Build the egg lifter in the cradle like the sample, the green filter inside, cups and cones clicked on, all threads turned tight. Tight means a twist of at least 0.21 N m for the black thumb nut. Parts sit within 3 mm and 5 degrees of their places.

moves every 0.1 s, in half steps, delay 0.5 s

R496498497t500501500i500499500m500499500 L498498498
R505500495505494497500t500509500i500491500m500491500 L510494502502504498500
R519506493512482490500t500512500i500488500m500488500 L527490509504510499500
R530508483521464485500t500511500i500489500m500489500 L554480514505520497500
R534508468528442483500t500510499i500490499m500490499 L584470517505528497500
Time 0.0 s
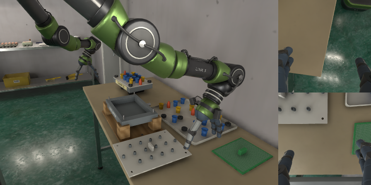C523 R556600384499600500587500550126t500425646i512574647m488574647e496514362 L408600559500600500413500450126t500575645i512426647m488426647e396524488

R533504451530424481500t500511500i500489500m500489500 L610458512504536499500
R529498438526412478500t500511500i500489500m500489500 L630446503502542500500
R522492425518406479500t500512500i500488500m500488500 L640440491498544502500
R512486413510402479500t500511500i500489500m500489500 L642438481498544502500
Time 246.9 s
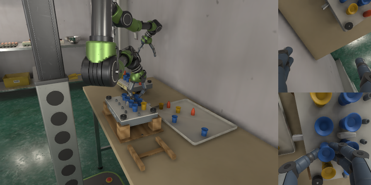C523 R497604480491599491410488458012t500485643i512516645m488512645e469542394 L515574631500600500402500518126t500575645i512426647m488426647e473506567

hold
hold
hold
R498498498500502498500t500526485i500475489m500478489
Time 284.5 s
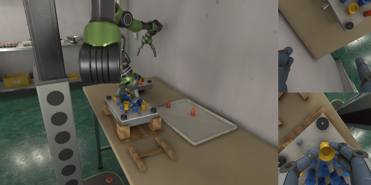C523 R486598446492600501402492517013t500485644i512517647m488514646e476529363 L515575632499600500402499518126t500575645i512426647m488426647e473506567

R499514504501500504500t500526487i500475489m500480491
R497520504t500526486i500474488
R498522502
R498522500
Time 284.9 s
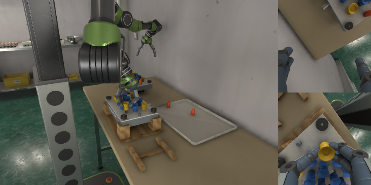C523 R486598446492600501402492517014t500485644i512517647m488514646e476529363 L515574632499600500402499518126t500575645i512426647m488426647e473506567

R500522498
R500522498
R500526498t500529484i500471486m500476488
R500530498t500532481i500468483m500473486
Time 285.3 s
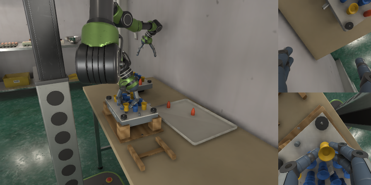C523 R486601447490599501402490517013t500485644i512517647m488514646e474529364 L515574632500600500402499518126t500575645i512426647m488426647e473506567

R500532498t500536476i500467483m500471485
R500526498
R498522498
R498508500
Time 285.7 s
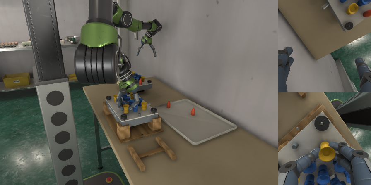C523 R486604447490599502402489517013t500486644i512517646m488514646e474529364 L515574632500600500402500518126t500575645i512426647m488426647e473506567

R498494500
R498492500
hold
Rt500532480i500467484m500473486
